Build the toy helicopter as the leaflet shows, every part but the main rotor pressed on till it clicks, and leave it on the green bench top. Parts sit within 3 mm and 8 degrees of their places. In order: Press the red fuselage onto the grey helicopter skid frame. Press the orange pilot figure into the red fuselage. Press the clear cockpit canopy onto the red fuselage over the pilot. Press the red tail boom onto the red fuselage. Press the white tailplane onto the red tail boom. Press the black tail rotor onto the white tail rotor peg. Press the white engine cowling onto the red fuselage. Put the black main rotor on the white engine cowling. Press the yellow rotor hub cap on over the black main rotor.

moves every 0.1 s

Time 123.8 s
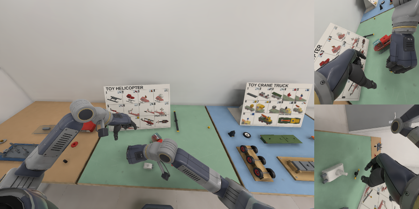C540 R469640312471574560409498458015t515526624i515568626m506544574r490541565l478539559e571629266 L459615327499600500420499440057t515504624i515407625m506456575r490460566l479461560e389603268

R498519505t500485500i500515500 Lt500488500i500512500
R498516504 Lt500487500i500513500
R499512502 Lt500486500i500511500
R500508501 Lt500488500i500512500
Lt500490500i500512500
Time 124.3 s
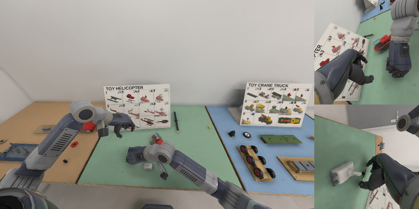C540 R468647315471574560409498458037t514511624i515583626m506544574r490541565l478539559e571630264 L459615327499600500420499440027t515483624i515425626m506456575r490460566l479461560e389603268

Lt500491500i500512500
Lt500491500i501512500
Lt500490500i500506500
Rt502500500 Lt500489500i500506500
Lt501496499i501507498m500500499
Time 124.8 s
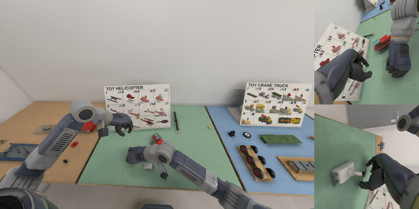C540 R468648315471574560409498458037t514511624i515583626m506544574r490541565l478539559e571630264 L459615327499600500420499440006t515469625i515439626m506456575r490460566l479461560e389603268

Lt502484494i504521493m500500497r500500498l500500498
Rt502500500 Lt500497499i501504499m500500499r500501500l501500500
Rt501505500i500495500 Lt501486496i501511496m500500498r500500498l500500498
Lt499504502i498492502m500500502r500500501l500500501
Ri500495500 Lt500497499i500502499m500500501l500499500
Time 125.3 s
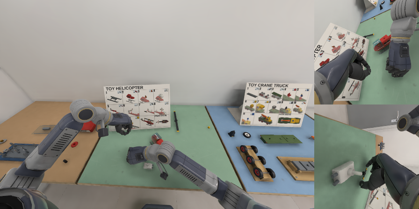C540 R468648315471574560409498458033t514513624i515579626m506544574r490541565l478539559e571630264 L459615327499600500420499440000t515461623i517449624m506456573r490460564l478461558e389603268

Rt501504500i500495500 Lt500503502i499494502m500500502l500500501
Rt501504500i500495500 Lt500502501
Rt501504500i500495500
Rt501504500i500494500
Rt501504500i500494500 Li500499500
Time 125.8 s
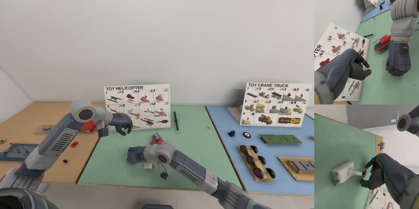C540 R468648315471574560409498458025t514517624i515572626m506543574r490541565l478539559e571630264 L459615327499600500420499440000t515464624i516443625m506456575r490460566l478461559e389603268

Rt501500500i500498500
Rt502505500i501495499m500500499
Rt502508499i501493498m500500497r500500497l501500497
Rt501505500i500496499
Rm500500497r500500497
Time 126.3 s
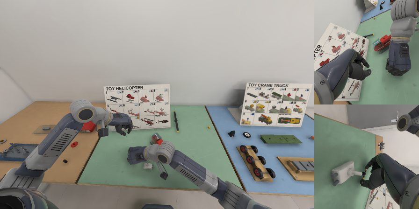C540 R468648315471574560409498458025t514517624i515571625m506543571r490541563l479539557e571630264 L459615327499600500420499440000t515464624i516443625m506456575r490460566l478461559e389603268

Rm500500497r500501497l500501498
Rt502504499m500500497
hold
hold
R501499500
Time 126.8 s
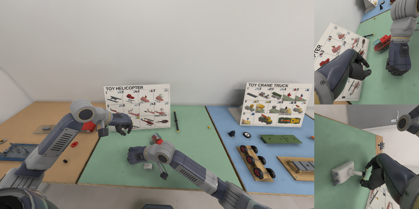C540 R468648315471574560409498458025t514517624i515571625m506543568r490542561l479540555e571630264 L459615327499600500420499440000t515464624i516443625m506456575r490460566l478461559e389603268

R501498499
R501497499
R500496499
hold
Rt499504500
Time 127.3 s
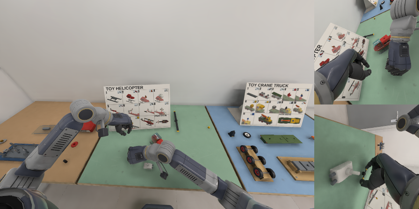C540 R468647315471574560409498458025t515517624i515571625m506543568r490542561l479540555e571630265 L459615327499600500420499440000t515464624i516443625m506456575r490460566l478461559e389603268

R501499499
hold
hold
R500498499
R500495499
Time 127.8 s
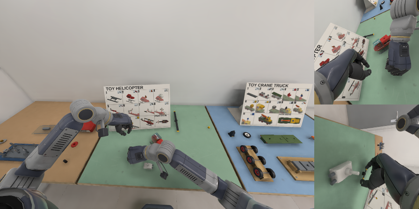C540 R468646315471574560409498458025t514517624i515571625m506543568r490542561l479540555e571630265 L459615327499600500420499440000t515464624i516443625m506456575r490460566l478461559e389603268

R501488499
R502481499
R506474498
R511468496e507492512
R518467493e510492508
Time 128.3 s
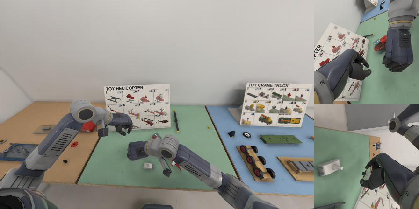C540 R471633314471574560409498458025t514517624i515571625m506543568r490542560l479540555e572627270 L459615327499600500420499440000t515464624i516443625m506456575r490460566l478461559e389603268

R524468491500501500500e512494503
R527470490t500505499i501496499l500500499
R527472490t500506499i501495499m500501499r500500499
R522477492t500507499i501494499m500501498r500500498l500501498 L501499499
R516483494t500508499i501493499m500500497r500501498
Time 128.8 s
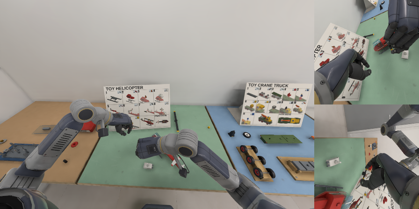C540 R484618309471574561409498459025t514518624i515571625m506544567r490542559l478541554e579624270 L459615327499600500420499440000t515464624i516443625m506456575r490460566l478461559e389603268

R509491497i501492499m500500497r500501498l500501498
R503497499t500505499i500495499
Rt500503500i500497500m500500501l501500500
Rm500500502r500499501l501499501
Rt501504500r500499502l501499502 B499501500
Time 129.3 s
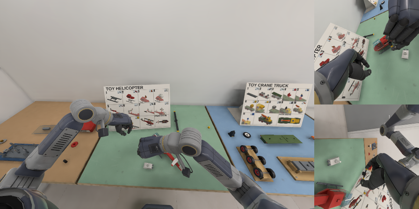C540 R485617309471574560409498459025t513518624i515571626m506544566r490542558l479541553e580623271 L459615327499600500420499440000t515464624i516443625m506456575r490460566l478461559e389603268

Ri501496499m500500502 B493506500
B481515500
B470524500
B463529500
B463530500
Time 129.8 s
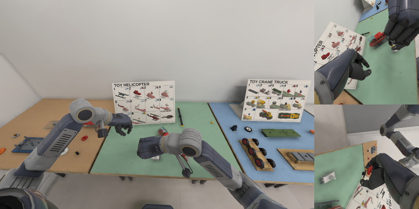C540 R485617309471574561409498459025t514518624i516571625m506544568r490541560l479540554e582624273 L459614326499600500420499440000t515464624i516443625m506456575r490460566l478461559e391603270

B468526500
B478518500
hold
hold
hold
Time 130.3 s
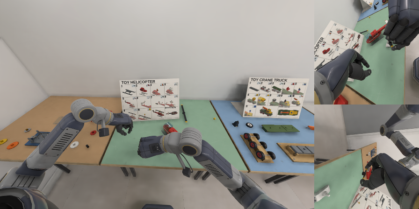C540 R486617309471574560409498459025t514518624i516571625m506544568r490541560l479540554e580624270 L460615327499600499420499440000t515464624i516443625m506456575r490460566l478461559e389602268

hold
hold
hold
hold
hold
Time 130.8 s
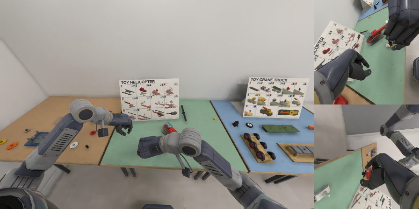C540 R485617309471574560409498459025t514518624i516571625m506544568r490541560l479540554e580624271 L459615327500600500420499440000t515464624i516443625m506456575r490460566l478461559e390603268

hold
hold
R509498500496501500500 L508500496500496499500
R519496503492502500500 L517502494499491497500
R529497506488503500500 L525504493498487496500
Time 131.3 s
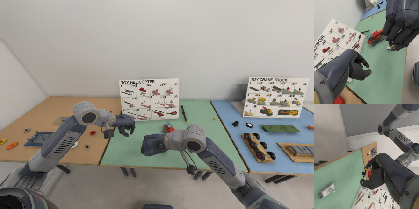C540 R491616310472579555408495461025t514518624i516571625m506544568r490541560l479540554e582623270 L464615325503600498426501433000t515464624i516443625m506456575r490460566l478461559e391604269

R534497508485504501500 L529504492497484495500
R535498508484505502500 L530504491497483495500
R533500508483505502500 L528504491496483495500
R532501508484505502500t501506499i500495499m500500499 L526504491496483494500
R531501508484506503500t501505499i500496499 L525503492496483493500e515508511
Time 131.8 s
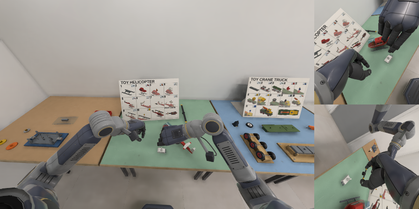C540 R509617314473591531405481474024t514518624i515571625m506544567r490541560l479540554e587622266 L480618321514599494451502413000t515464624i516443625m506456575r490460566l478461559e398609274

R530502507484506504500t501504500 L524503491495483493500e516507512
R530503507485506504500m500500501 L524504491495484494500e518508512
R529503507486507505500i500496500 L524504492495484494500
R528504506486507505500i500497500 L523504492494484493500
R527505506485507506500 L523504492494484493500
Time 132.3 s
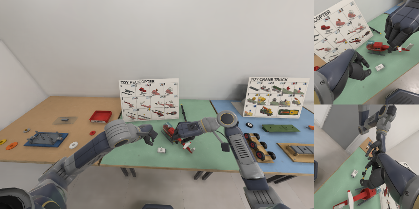C540 R525619317466594508406466493025t514518625i515572626m506544568r490541560l479540554e590622261 L493620317529595490480496402000t515464624i516443625m506456575r490460566l478461559e408614280

R526505506486508506500e505499493 L523504492494484493500
R525505506487508506500 L523504492494484493500
R525506505487508507500 L523504492493484493500
R524506505487508507500 L523504492493485492500
R523506504487508507500 L524504492493485492500e523506506
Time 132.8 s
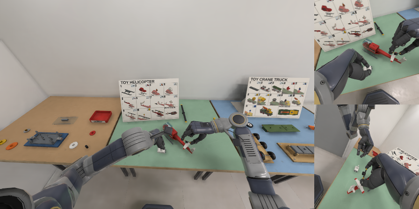C540 R538622320453588490412455518025t514518625i515572626m506544568r490541560l479540554e591623257 L507622313545589490508484402000t515464624i516443625m506456575r490460566l478461559e422619284

R522507504488509508500 L524505492492485493500
R521508503488509508500 L525505492492485493500
R520508502489509508500 L525505492492485493500
R519508502489510508500 L525505492491486493500
R517508502489510508500 L525505493490486494500
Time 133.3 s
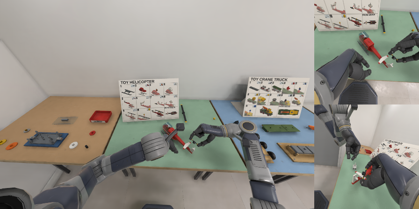C540 R549626322437575482426449544025t514518625i515572626m506544568r490541560l479540554e590626252 L522625309559580490532466412000t515464624i516443625m506456575r490460566l478461559e436622286

R516509501490510508500 L525505494489486494500e525499505
R514511500490510509500 L525506495489486494500e523498504
R512511499490510509500 L524506496489487495500
R508510497491510508500 L522505497489488495500
R504509495493508506500 L519505498491490496500
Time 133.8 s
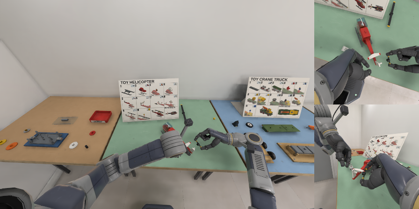C540 R555631321422560482445448566025t514518625i515572626m506544568r490541560l479540554e585629246 L535628307569572490548445431000t515464624i516443625m506456575r490460566l478461559e450621288

R496506493496505503500 L518506502495494498500
R489502492t499504499i501496499r500500501e492505490 L517506505
R491499494500500500500 L510504504
R496499497
L499499499
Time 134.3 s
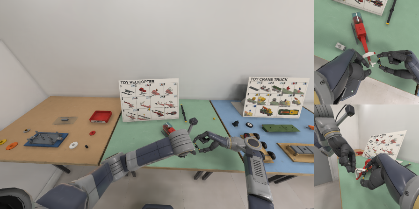C540 R552632319420558483448449568025t513518624i516571625m506544568r490541561l479540554e581632242 L542630309570571490549443434000t515464624i516443625m506456575r490460566l478461559e455620289

R499499499
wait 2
L498500499
R498499499 L497500499
L498499499
hold
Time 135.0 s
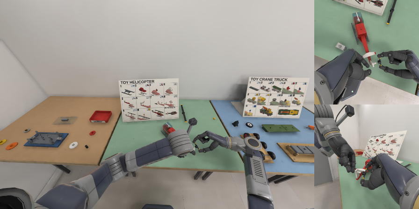C540 R552632319421558483448449568025t513518624i516571625m506544568r490541561l479540554e581632242 L541630309570571490549443434000t515464624i516443625m506456575r490460566l478461559e454620288

hold
R499500499
R498500498499500501500 L500499500
R497499497499500502500t502504500 L502500503
R496499497499500502500 L503500504
R496499497 L503500503
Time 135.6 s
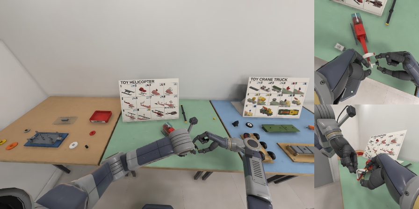C540 R551632318419556482449448569025t514518624i516571625m506544568r490541561l479540554e580632241 L542630310570571491549443434000t515464624i516443625m506456575r490460566l478461559e455620289

R496499497
R496499497 L500499499500500499500
R496499497
R496499497
R496500497
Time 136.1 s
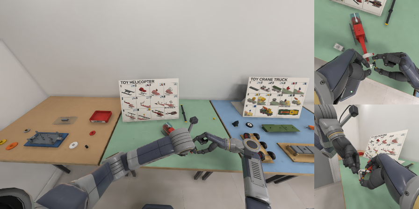C540 R550632317419556482449448569025t515518624i516571625m506544568r490541561l479540554e579633241 L543630311570571490549442435000t515464624i516443625m506456575r490460566l478461559e455620289

R496500497
R497499497
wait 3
Rt500502500i500498500
Rt500501500i500499500
Rt500498500i500502500
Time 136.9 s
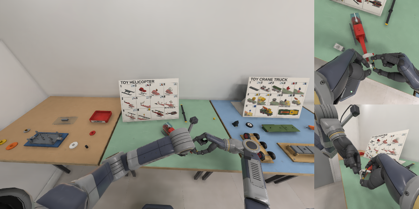C540 R549632316419556482449448569026t515517624i515572625m506544568r490541561l479540554e578634240 L543630311570571490549442435000t515464624i516443625m506456575r490460566l478461559e455620289

Rt500497500i500503500
Rt500496500i500504500
Ri500505500m500500501r500500501l500500501
Rt501499500i500504500m500500504r500500502l500499502
Rm500499505l500499504
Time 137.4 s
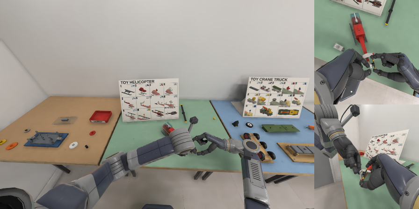C540 R549632316419556482449448569032t515514624i515578625m506544570r490541562l479540556e578634240 L543630311570571490549442435000t515464624i516443625m506456575r490460566l478461559e455620289

Rr500500502
Ri500501500m500500502r500500502
R501499500m500500501l500500501
R503499502m500500501r500500502l500500501
R505499504m500500501
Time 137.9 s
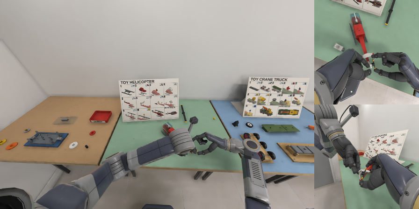C540 R550632317419556482449448569032t515514624i515579625m506543574r490541565l478539559e578633240 L543630311570571490549442435000t515464624i516443625m506456575r490460566l478461559e455620289

R505500504r500499501
R504500503r500499501
hold
hold
hold
R508508487
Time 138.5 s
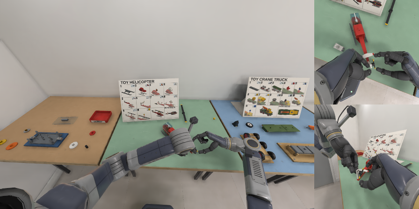C540 R552632319419556482449448569032t515514624i515579625m506543574r490540566l478539559e580632242 L543630311570571490549442435000t515464624i516443625m506456575r490460566l478461559e455620289

R515515477
R509511482
R499503491
R495500496
R496499497
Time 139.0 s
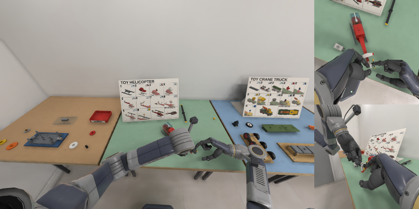C540 R555637312419556483450448569032t515514624i515579625m506543574r490540566l478539559e576634238 L543630311570571490549442435000t515464624i516443625m506456575r490460566l478461559e455620289

R495499496
R495499496
R494500496
R494500496
hold
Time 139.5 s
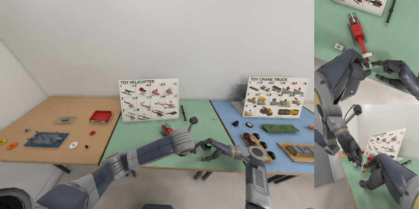C540 R554636311419556483450448570033t515514624i514581625m506543574r490540566l478539559e575635237 L542630310570571490549442435000t515464624i516443625m506456575r490460566l478461559e455620289

hold
R498500499 Li500499501
R501500500i503496501
R504499502 Li500498501
R505499504i502495500
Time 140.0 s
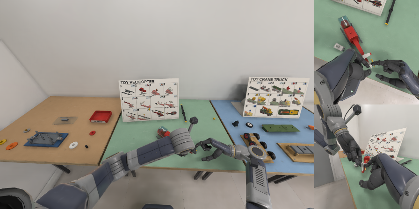C540 R555636312419556482449449569033t515514624i515581626m506543574r490540566l478539559e576634238 L543630311570571490549442435000t515464624i516444626m506456575r490460566l478461559e455620289

R504499503i501496500
Ri500498500
Ri499501500
Ri499502500 Li500500499
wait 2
R503499507501499500500
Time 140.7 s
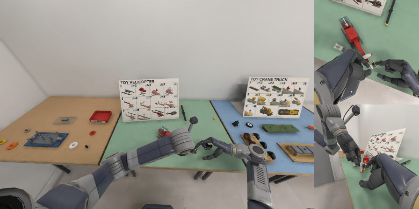C540 R556636313419556482449448569032t515514624i515579626m506543574r490540566l478539559e578634239 L543630311570571490549442435000t515464624i516443625m506456575r490460566l478461559e455620289

R505498514501497501500
R499495514503493502500
R490492511505489504500
R486491509505488505500
R485491507505489504500e511489521
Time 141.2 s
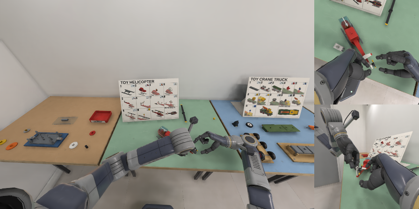C540 R554634319419553473443442557032t515514624i515579626m506543574r490540566l478539559e586629249 L543630311570571490549442435000t515464624i516442625m506456575r490460566l478461559e455620289

R486494498504493502500
R488498490
R491499489
R495499494
hold
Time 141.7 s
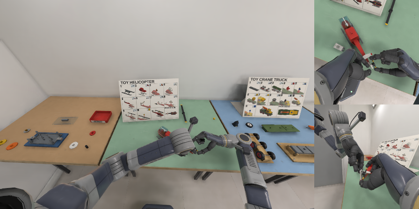C540 R549632317420552470440439552032t515514624i515579626m506543574r490540566l478539559e585629249 L543631311570571490549442434000t515464624i516442625m506456575r490460566l478461559e455620289

R499500499
hold
hold
Rt500504500i500495500
Rt500505500i500494500
Rt500505500i500494500
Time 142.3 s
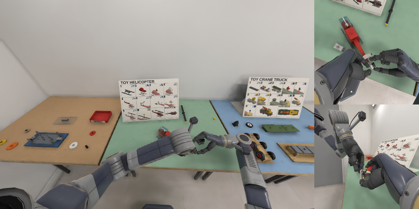C540 R549633316420552470440439552026t515517624i515574626m506543574r490540566l478539559e585629248 L543631311570571490549442435000t515464624i516442625m506456575r490460566l478461559e455620289

Rt500505500i500494500
Ri500496500
Ri500495499
Rt500507499i501491498m500500497r500500497l501500498
Rt500508499i501490498
Rt501510498i501490498m500500497r500500497l501500497
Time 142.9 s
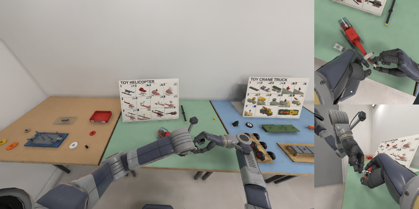C540 R549633316420552470440439552014t515525624i516564624m506543571r490540563l479539558e585629248 L543631311570571490549442435000t515464624i516442625m506456575r490460566l478461559e455620289

Rt500506499i500494499m500500497r500500497l501500497
Rt500505499i500495499m500500497
Rm500500497r500500497l500500498
Rt500504499i500496499m500500497r500500497l500500498
Rt500504499m500500497l500500498
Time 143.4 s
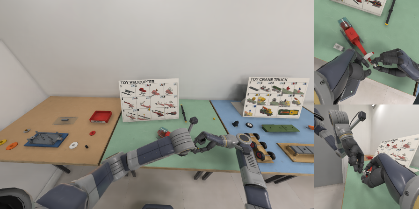C540 R549633316420552470440439552008t516529623i516560624m507543567r491540559l479539554e585629248 L543631311570571490549442435000t515464624i516442625m506456575r490460566l478461559e455620289

Rm500500497r499501498l500501498
Rt500504500m500500497r499501498
Ri501496500m500501498l500501499
Rt500503500i501497500
Rt500501499i500499499m500500501
Rt500499499i500501499r500500501l500499501
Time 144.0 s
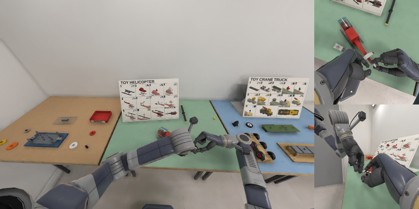C540 R549633316420552470440439552008t516529624i516560624m507544564r490541557l479541552e585629248 L543631311570571490549442435000t515464624i516442625m506456575r490460566l478461559e455620289

Rt500498499i500502499
Rt500496500i500503500
Rt500495500i499504500
Rt500487501i499515501m500499505r500500502l501500502
Rt499486501i499518501m500500506r500498503
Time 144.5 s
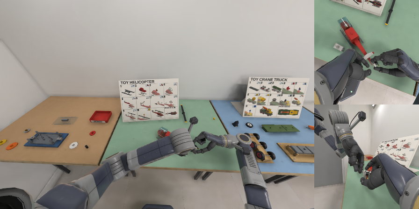C540 R549633316420552470440439552023t516519624i515571624m507543567r490540559l479539554e585629248 L543631311570571490549442435000t515464624i516442625m506456575r490460566l478461559e455620289

Ri500515501m500500506r500500506l500500504
Rt500494501m500500505r500500504
Rr500501503l500500503
Ri500501500r500500502
Rr500500502l500500502
Rm500501501
Rl501500501
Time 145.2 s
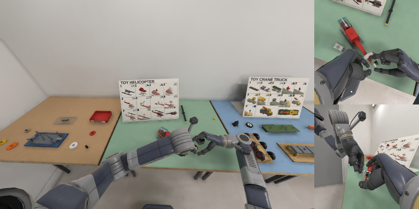C540 R549633316420552470440439552037t515510625i515583625m507543574r490540566l478539559e585629248 L543631311570571490549442435000t515464624i516442625m506456575r490460566l478461559e455620289

hold
hold
R507496506 L490494493t500510500i499491500
R514494512 L480490487501501500500t500518500i499482500e490503498
R516493514 L479492490503503501500t500517500
R515493514 L483496495506506502500
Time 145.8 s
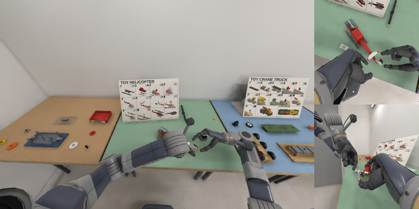C540 R554631321420552470440439552038t515510625i515583625m507544574r490540566l479539559e589626253 L537628307570571491548444432022t515478624i515428625m506456575r490460566l478461559e451621288

R512490514503500495500 L485498498508508502500
R508488514506500489500 L485499500509508502500t500501500
R504487512507501485500 L485500502509508502500
R500487510508502484500 L484501502508508502500
R498487509509503485500 L484502503508508502500
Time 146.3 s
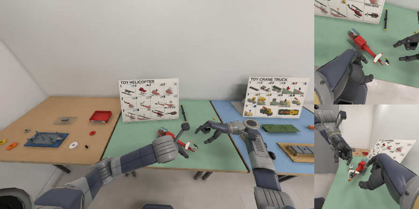C540 R559625329432570477429447547038t515510625i515583625m507544574r490540566l479539559e595620259 L529628308565575492538458418027t515482624i515425625m506456575r490460566l478461559e443624285

R497487509510504485500e509493500 L485502504509509502500e479503492
R496487508510505486500e509494498 L485503505509509502500e478503491
R496488507509505486500 L485503506508509502500e479504489
R495488506509506486500 L485503506508509502500e479504487
R495488506510507487500 L484504506508509502500e479504486
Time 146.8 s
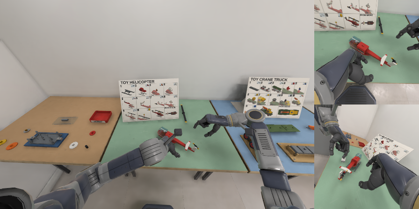C540 R558620334453588496420460545038t515510625i515583625m507544574r490540566l479539559e599617258 L520630311561579493524473407027t515482624i515425625m506456575r490460566l478461559e431626279

R494489505510507487500 L484504507508509502500e479503485
R493490505510507487500 L484504507508509503500e480502485
R494490506510507487500 L484504507508509503500e479500486
R494489506510508488500 L484505508508509503500
R494489506511508488500 L483505508507509503500
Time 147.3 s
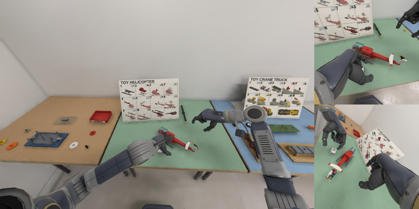C540 R556614339477596519418471550038t515510625i515583625m507544574r490540566l479539559e600616257 L512633316556583495508489401027t515482624i515425625m506456575r490460566l478461559e420626271

R493489506511508488500 L483505508507509503500
R493489507511508489500 L482505508507510503500
R494489507511508490500 L482505508507510503500
R496491506509507491500 L484504507505507502500
R497492505506505494500 L488502505504505501500
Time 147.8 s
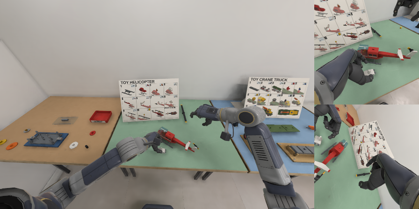C540 R554609344501592539421477557038t515510625i515583625m507544574r490540566l479539559e600616258 L503636321551586497491501400027t515482624i515425625m506456575r490460566l478461559e409623265

R498495502503502497500 L494501501502503501500
hold
R500500499 L500500499
hold
hold
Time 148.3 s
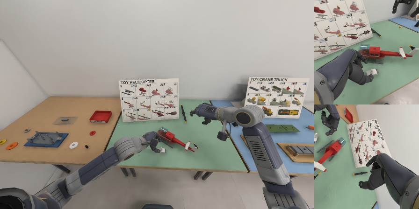C540 R554608345504591541421477558038t515510625i515583625m507544574r490540566l479539559e600615258 L501636321550587497489503401027t515482624i515425625m506456575r490460566l478461559e406622264

hold
L502508499e499501498
L505517498500500499500e500503494
L505520498
L504518499
